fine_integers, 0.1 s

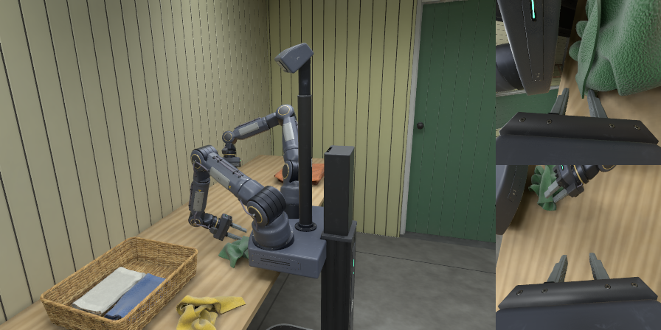R 435 -250 1031, -10 36 -93, 96 26 0, 42. L 280 -39 854, -78 -41 -47, 42 21 -88, 36. Base. Camera -362 1303 1612, 39 -88 -28, -92 -39 -5
43474,-25022,103135,-17105,-22419,-3297,4192,28044,-3925,85418,-12046,-19733,11939,3557,0,0,0

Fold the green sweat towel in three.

43477,-25016,103136,-17106,-22421,-3297,4192,27628,-4081,85664,-12044,-19723,11935,3556,2,2,-1
